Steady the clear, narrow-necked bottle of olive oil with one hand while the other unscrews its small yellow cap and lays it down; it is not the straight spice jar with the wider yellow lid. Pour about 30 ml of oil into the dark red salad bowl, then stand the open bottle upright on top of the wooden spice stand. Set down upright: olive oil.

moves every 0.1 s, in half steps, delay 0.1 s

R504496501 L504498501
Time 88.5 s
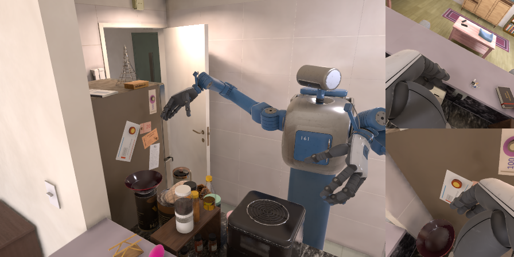C519 R472604603477567429410513541136t521485675i530648677m506649678r482650673l460647646e565597729 L603617444424562520502472596136t521515675i530352677m506351678r482350673l460353646e738641448

R504494501 L504494501
R504486501e492488497 L504488501e497490500
R504476501e494476498 L503476502e497480500
R503464502e495464496 L503464502e497468500
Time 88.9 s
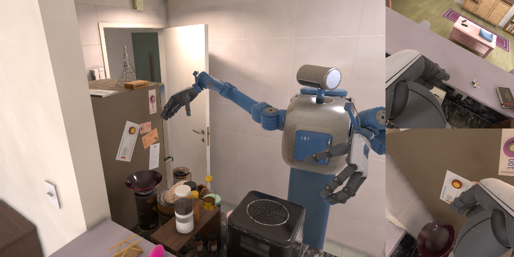C519 R472601603477567429410513541136t521485675i530648677m506649678r482650673l460647646e564595729 L603614444424562520502472596136t521515675i530352677m506351678r482350673l460353646e738639448

R505456504e494458495 L505456504e496460499
R506444502e492452494 L506446502e494452498
R504440501e489452494 L504442501e494450498
R504446501e491452495 L504446501e494452498
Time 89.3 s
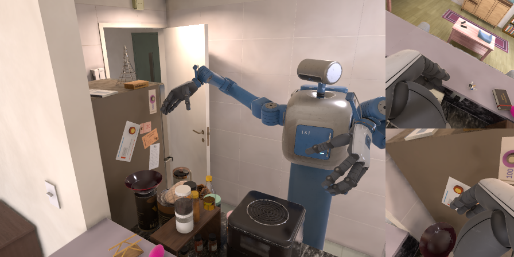C519 R472591604477567429410513541136t521485675i530648677m506649678r482650673l460647646e564586728 L603604444424562520502472596136t521515675i530352677m506351678r482350673l460353646e738629448

R503450500e492452497 L503452500e496454499
R504452501e495452496 L504454501e497456500
R504454501e495456496 L504456501e497458500
R506456502e494460498 L506456502e497462500
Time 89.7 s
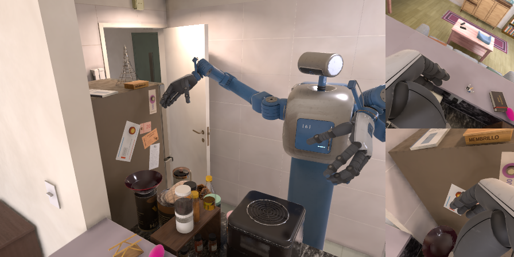C519 R472582603477567429410513541136t521485675i530648677m506649678r482650673l460647646e564577728 L603595444424562520502472596136t521515675i530352677m506351678r482350673l460353646e738620448

R506454502e492456497 L504456501e497458500
R504452501e492452497 L504452501e497454500
R504448501e494448495 L504448501e496450499
R504450501e494452495 L504450501e496456499
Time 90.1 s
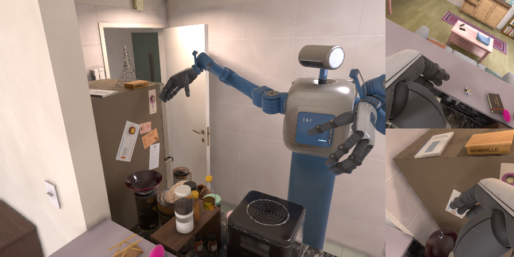C519 R472574603477567429410513541136t521485675i530648677m506649678r482650673l460647646e564568728 L603587444424562520502472596136t521515675i530352677m506351678r482350673l460353646e738611448

R504454501e494456495 L504456501e496460499
R504458501e492462497 L503460502e497464500
R504458501e492460497 L503458502e497460500
R504456501e494456498 L504456501e497458500
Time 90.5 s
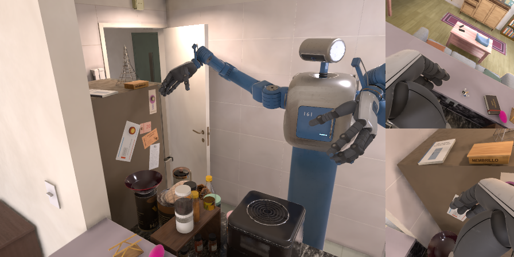C519 R472565603477567429410513541136t521485675i530648677m506649678r482650673l460647646e564560728 L603578444424562520502472596136t521515675i530352677m506351678r482350673l460353646e737603448

R506454502e495454496 L506454502e497458500
R506452502e494456495 L506456502e497460500
R506454502e492458497 L506456502e497460500
R504456501e492456497 L504456501e497458500
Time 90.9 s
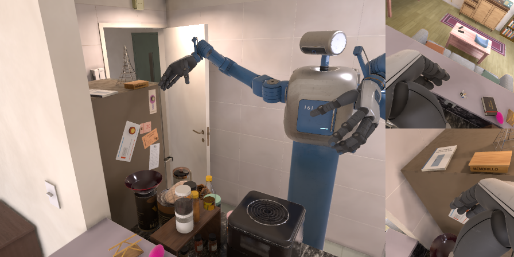C519 R473557603477567429410513541136t521485675i530648677m506649678r482650673l460647646e564551728 L603570444424562520502472596136t521515675i530352677m506351678r482350673l460353646e738594448

R504458501e494454498 L504458501e499458502
R504464501e497456498 L504466501e502462501
R504474501e497468498 L504476501e502476501
hold
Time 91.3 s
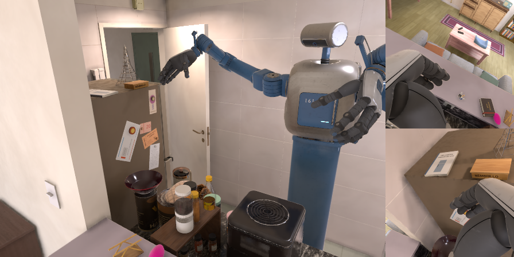C519 R472550603477567429410513541136t521485675i530648677m506649678r482650673l460647646e565543729 L603564444424562520502472596136t521515675i530352677m506351678r482350673l460353646e738587448

hold
hold
hold
Li501500500r500509501l500501501
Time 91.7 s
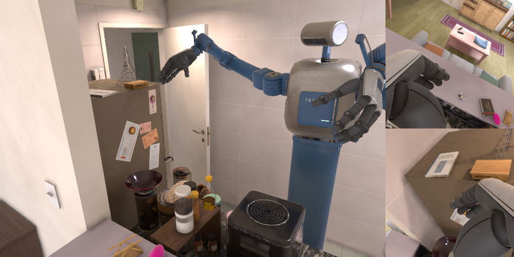C519 R472550603477567429410513541136t521485675i530648677m506649678r482650673l460647646e565543729 L603563444424562520502472596136t521515675i530352677m506351678r482350673l460353646e738587448

Li502500500m502500500r500546497l502525509
Li503500500m503500500r502586462l507569500
Lr503578433l510588463
Lr503542428l507562435
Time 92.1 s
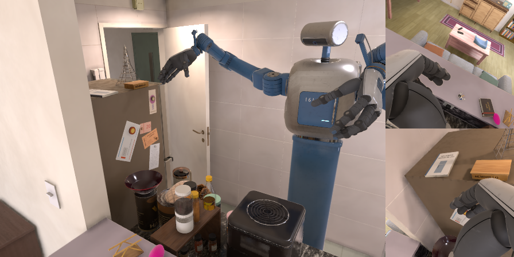C519 R472550603477567429410513541136t521485675i530648677m506649678r482650673l460647646e565543729 L603563444424562520502472596136t521516675i533352677m508351678r484434638l467422645e738587448

Li501500500r501509463l503522441
Lr501501490l500501471
Lr500500497l501500495
R507500501t500503501i500497501m500497500r500497500l500498501 Lr500499495l501500497
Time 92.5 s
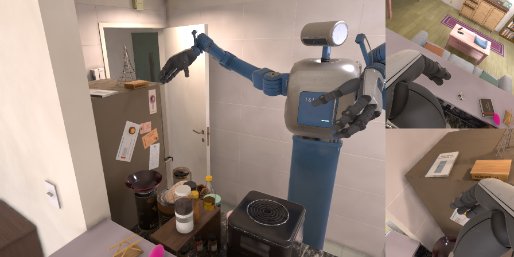C519 R472550603477567429410513541136t521485675i530648677m506649678r482650673l460647646e565543729 L603563444424562520502472596136t521516675i534352677m509351678r486443598l470446588e738587448

R512506494499502502500t500506501i500494501m500493500r500494500l500495503
R521520483498502503500t500509501i500491501m500490500r500491500l500493504 Lr500500497l500499498
R531536471496504505500t500510500i500490500m500489500r500490500l500494503 Ll500500499
R542556456494506508500t500510500i500490500m500489500r500489500l501493503
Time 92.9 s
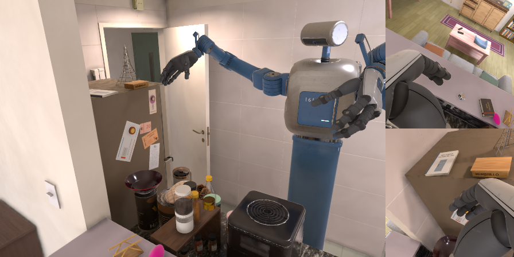C519 R476555599474565429410512543120t522496676i530637678m506637678r482639673l461638651e565543729 L603563444424562520502472596136t521516675i534352677m509351678r486443594l470445585e738586448

R548574441493508509500t500511500i500490500m500489500r500489500l500494503
R534586427491510511500t500511500i500490500m500489500r500489500l500495502
R501592414490510510500t500506500i500496500m500495500r500495500l500495502e405520446
R474594404490510510500t500505500i500496500m500495500r500495500l500497501e377532424
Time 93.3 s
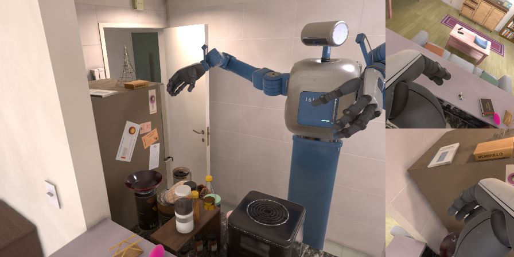C519 R480570586466559427412508547099t521506676i530627678m506626678r482627673l461631653e556545724 L604563444424562520502472596136t521516675i534352677m509351678r486443594l470445585e738586448

R471594394491510508500i500499500m500499500r500497500l500497501
R485590389493510509500t500501500i500501500r500499500l500499500
R508584389493510509500t500502500i500498500m500498500r500498500l499500500
R525576393491510511500t500506500l499501500
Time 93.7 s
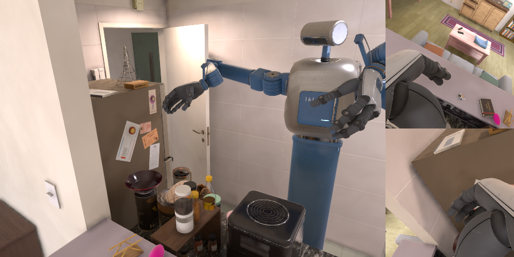C519 R475589564458552426415505552096t522509677i530626678m506625678r482625673l462624656e531553705 L602563444424562520502472596136t521516675i534352677m509351678r486443594l470445585e738586448

R543570399493510509500t500501500i500501500m500499500r500499500l499504499
R554566405492510507500i500499500l500503499 L510496503
R558564413492508507500
R546550437495506506500i500497500
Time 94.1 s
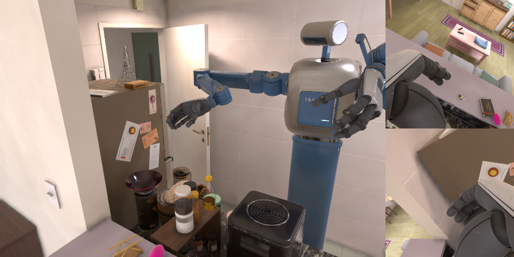C519 R483602545451546426418503556093t521510677i530624678m506624678r482624673l461627655e512568679 L603563444424562520502472596136t521516675i534352677m509351678r486443594l470445585e739586448

R533532465
R524516483499502502500
R525516487497502500500e488544460 L505496506
R528516487e489550459
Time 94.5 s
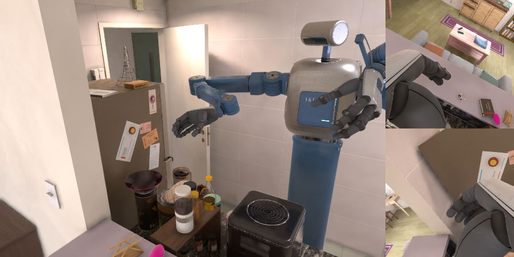C519 R489608538448543426419503558092t521510677i530623678m506624678r482624673l461627655e508576669 L603563445424562520502472596136t521516675i534352677m509351678r486443594l470445585e738586448

R529518482499502502500e489552456
R528516481498502503500e492550455 L507498498
R526516480498502503500
R525518481498502503500
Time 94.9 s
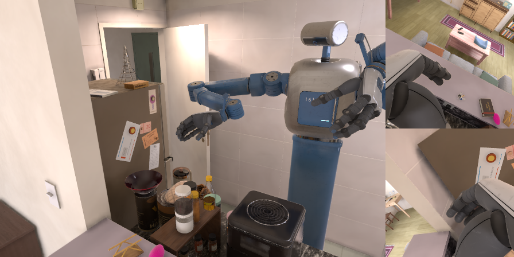C519 R494612534447542426419502559092t521510677i530623678m506624678r482624673l461627655e506585662 L603563444424562520502472596136t521516675i534352677m509351678r486443594l470445585e738586448

R526516482498502503500
R527518488
R530518491499502502500e500546464
R529518495498502503500e505550468
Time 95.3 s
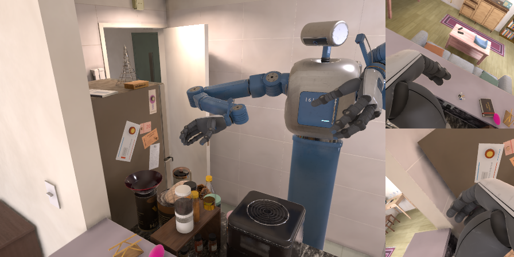C519 R498615532445540426420501560092t521510677i530623678m506624678r482624673l461627655e506592655 L603563444424562520502472596136t521516675i534352677m509351678r486443594l470445585e738586448

R531520493
R531522493496502502500
R529520492
R529520492499502502500
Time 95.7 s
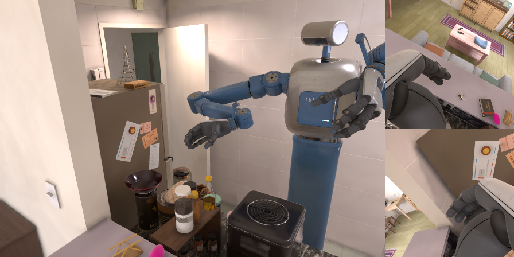C519 R503620530444538426421502561092t521510677i530623678m506624678r482624673l461627655e506600651 L603563444424562520502472596136t521516675i534352677m509351678r486443594l470445585e738586448

R529520492499502502500e509546469
R531520493498502503500e518568474
R531522496e532592485
R528524504499502502500e544604496
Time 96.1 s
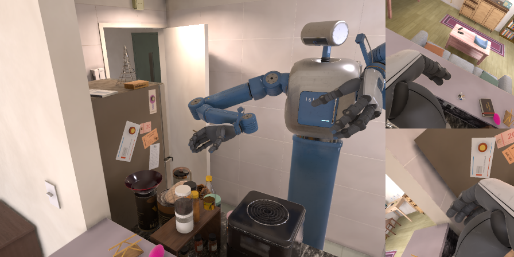C519 R508624529443537427421501562092t521510677i530623678m506624678r482624673l461627655e510611647 L603563444424562520502472596136t521516675i534352677m509351678r486443594l470445585e738586448

R525524510499502502500e545594504
R524524511498502503500e539574505
R525524510e536560500
R524526508496502502500e534554499
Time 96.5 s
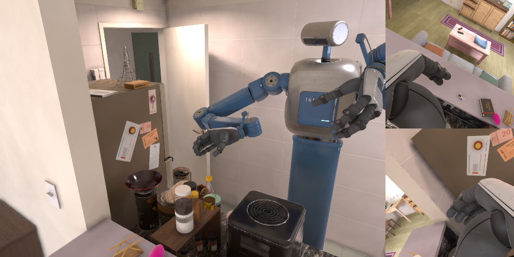C519 R513629530442536427422500562092t521510677i530623678m506624678r482624673l461627655e517626648 L603563444424562520502472596136t521516675i534352677m509351678r486443594l470445585e738586448

R524526508e532548497
R524526508498504503500e527544498
R525526510e527540498
R536554523498502503500
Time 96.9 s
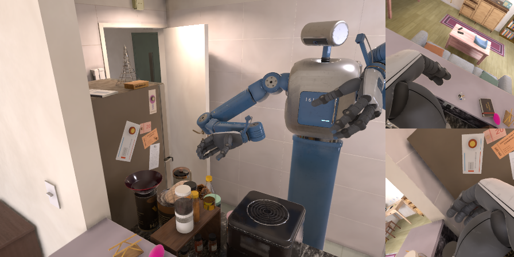C519 R517635532440534428423500564092t521510677i530623678m506624678r482624673l461627655e523635649 L603563444424562520502472596136t521516675i534352677m509351678r486443594l470445585e738586448

R548590542498502503500
R545616543
R526616522497502500500
R506610505e550548521
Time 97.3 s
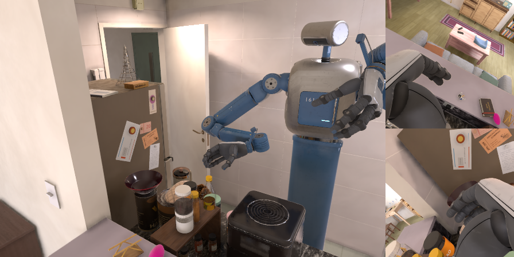C519 R524655538439532427423500564092t522510677i530623678m506624678r482624673l461627655e531642657 L603563445424562520502472596136t521516675i534352677m509351678r486443594l470445585e738586448

R500604497e568560527
R501592498e578564533
R502574501e573554527
R502552504e558540517
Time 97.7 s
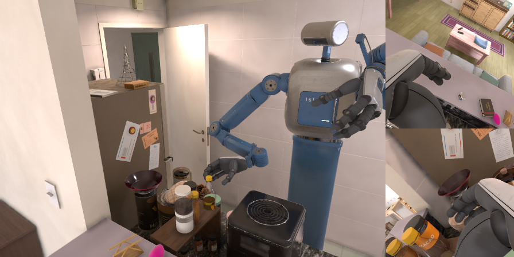C519 R524674537439532427423500564092t522510677i530623678m506624678r482624673l461627655e545653663 L603563444424562520502472596136t521516675i534352677m509351678r486443594l470445585e738586448

R500532503e541530509
R500516503e526520502
R502506501
hold
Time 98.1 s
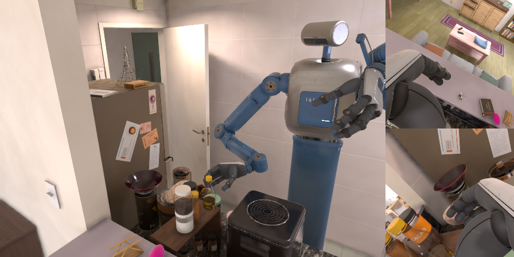C519 R524679537439532427423500564092t522510677i530623678m506624678r482624673l461627655e551657666 L603563444424562520502472596136t521516675i534352677m509351678r486443594l470445585e738586448

hold
hold
hold
R505494504
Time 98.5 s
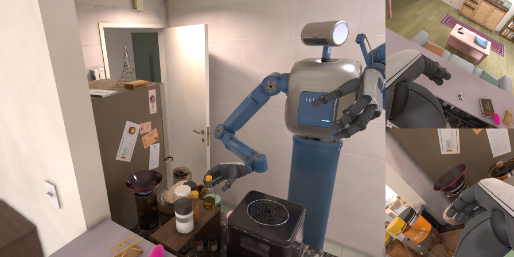C519 R524679537439532427423500564092t522510677i530623678m506624678r482624673l461627655e551657666 L603563444424562520502472596136t521516675i534352677m509351678r486443594l470445585e738586448

hold
hold
hold
hold
R499502492t500503500i500498500m500497500r500497500l500496500e511512489
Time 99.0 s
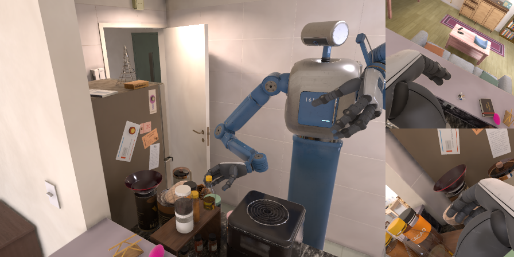C519 R524679538439532427423500564092t522510677i530623678m506624678r482624673l461627655e551657666 L603563444424562520502472596136t521516675i534352677m509351678r486443594l470445585e738586448

R498506480t500505500i500496500m500495500r500495500l500495500e525524484
R493512464t500505500m500495500l500495500e548542474
R486516453t500505500i500496500m500495500r500495500l499497500e564552466 L503498502
R480516451t500502500i500499500m500499500e565552462
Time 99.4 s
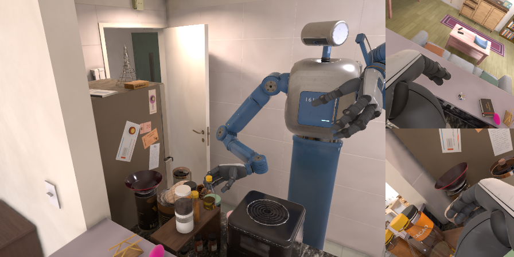C519 R522681532439533427423500564084t522514677i530619678m506619678r482620673l461621655e559664662 L603563444424562520502472596136t521516675i534352677m509351678r486443594l470445585e738586448

R474514455t500510500i500495500m500498500e555544462
R475508463t500501500i500498500e549536467
R480506474t500505500i500497500m500498500e545530472
R485502486t499496500i500501500m500499500e529518479
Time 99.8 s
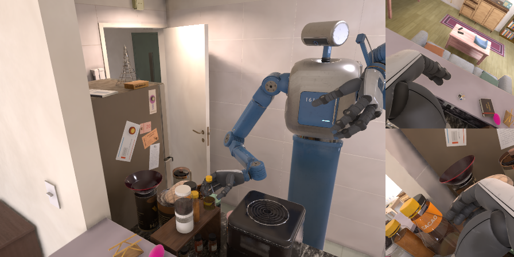C519 R517683523439532427423500564075t522520677i530616678m506617678r482617673l461620655e569671656 L603563444424562520502472596136t521516675i534352677m509351678r486443594l470445585e738586448

R492502494
R497498498i500501500
hold
hold
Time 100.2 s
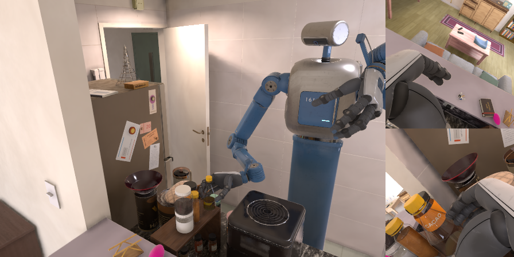C519 R515684521439532427423500564078t521517677i530616678m506616678r482617673l461620655e571672655 L603563444424562520502472596136t521516675i534352677m509351678r486443594l470445585e738586448

hold
Rt500504500i500497500m500496500r500497500l500497500 L502500504498504499500t500497501i500506501m500503500
Rt500507500i500493500m500493500r500493500l500493500 L499504507492510497500t500493501i500510501m500507500
Rt500510500i500490500m500490500r500490500l500490500 L497510510486522495500t500490501i500512500m500510500
Rt500511500i500489500m500489500r500489500l500490500 L496516515482532491500t500489501i500511500m500511500
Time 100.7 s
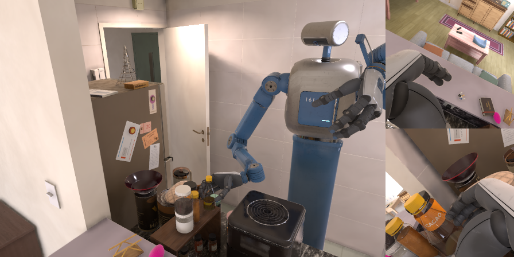C519 R515684521439532427423500564065t521523677i530610678m506610678r483611673l461613655e570672655 L603564445427565523509476597127t521509677i533362678m509358678r486443594l470445585e739586448

Rt500510500i500489500m499500500r500489500l500490500 L495522516475544486500t500490500i500510500m500511500
Rt500498500i500489500m500502500r500489500l500489500 L493528522468552483500t500490500i500510500m500511500
Rt501505499i500498499m500497499r500499500l500496500 L490532525464560482500t500489500i500510500m500511500
Rt501518497i500495498m500493499r500498499 L488534529462562481500t500489500i500511500m500511500
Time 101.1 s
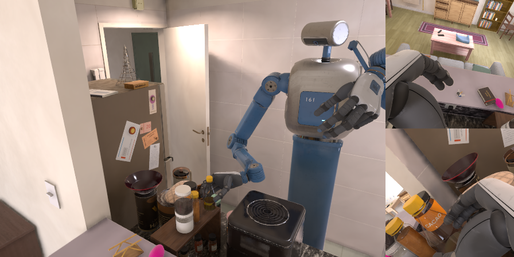C519 R515684521439532428423500564061t521522677i530600679m506608678r482602673l460601655e570672655 L602571449445578531540493591101t522496677i533375678m508372678r486443594l470445585e740587448

Rt502532493i500492497m500490498r500497499 L487536530462564481500t500489500i500511500m501511500
Rt501531493i500488497r500496499 L485536532463564479500t500490500i500511500m501511500
Rt501530493i500485497m501490498l500499500 L487536533463564479500t500490500i500511500m500511500
R500496503t500529494 L486534535462564481500t500490500i500505500m500511500
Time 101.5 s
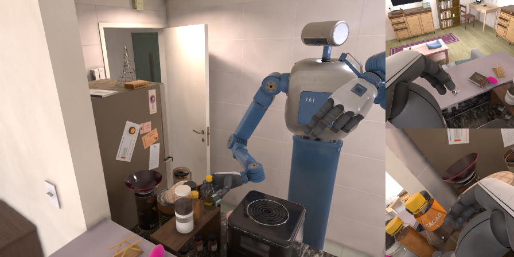C519 R515684521439532428423500564056t523528676i530603678m506606678r482604673l460603655e571672655 L600579455471592527576504565074t522483677i533389678m509386678r486443594l470445585e735586447

R500490503 L487538536464564482500t500490500i500505500m500505500e465488496
R502478504 L489536534465564483500t500497500i500503500m500505500
R503460502 L491536534470566487500t500497500m500503500
R503444502e487494487 L493536535473568489500t500499500i500501500m500501500
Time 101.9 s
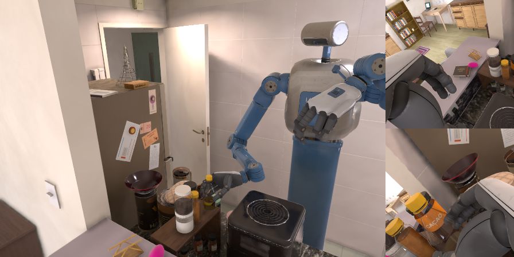C519 R515682521439532428423500564056t522527676i530603678m506606678r482604673l460602655e570672655 L599587460491599514596505529061t522475677i533394678m509392678r486443594l470445585e729584447

R503432502e484494485 L494536534479570491500t500491499i500504500m500504499r500500497l501499498
R504428501e484494482 L495534532484572495500t500498500i500501500m500501500r500500499l501500500
R508432499e488498480 L497534530490574497500t500496500i500503500m500503500
R514438495500496500500t499529493i499485497e488498480 L498534529494574501500t500502500i500498500m500499500r500500501
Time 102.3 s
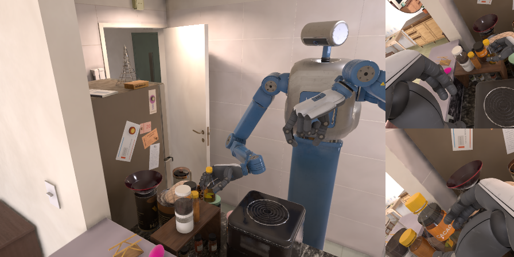C519 R516670521439533428423500564056t522527676i530603678m506606678r482604673l460602655e567671653 L598594466500600502598501479053t522470676i533396678m509395678r486443593l470445584e721586447

R534448489500492500500e492502484 L498532526497576500500m500499500l500500501
R558460481499486502500e500504487 L498532526500576500500t500502500
R585476470500478503500e509506489 L496530528501576498500
R602488463500474503500e512508491 L498532529501576498500
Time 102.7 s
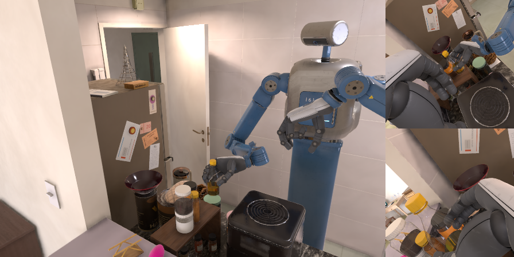C519 R523661518444533424420500559056t521527676i530603678m506606678r482604673l460602655e567671652 L596601471499600500574500432056t521472676i533395678m509395678r486443594l470445585e711591449

R614494457499470502500e514510488 L498532529501578498500
R617496457499468502500e513510487 L498532529500578497500
R618498455499468502500e511510486 L498532529500576497500e427474512
R617498457499468502500e512508481 L496530528498576499500e441440505
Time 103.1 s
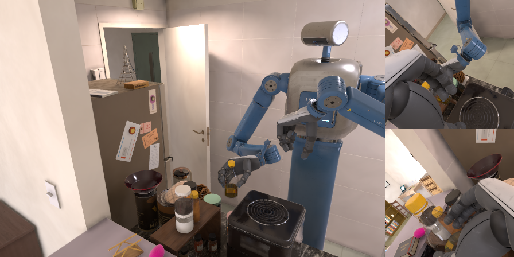C519 R549660508462533414408499540056t521527676i530603678m506606678r482604673l460602655e571674649 L595609477500600500522501402056t521472677i533395678m509395678r486443594l470445585e697591452

R618496455500468500500e512508479 L496530528498576499500e445418503
R618496455502466501500e510508475 L498532529498578499500e440418509
R618496455500466500500e509510472 L499534527498578499500e436420514
R616498456500468500500e509510469 L498536526498576499500e434422520
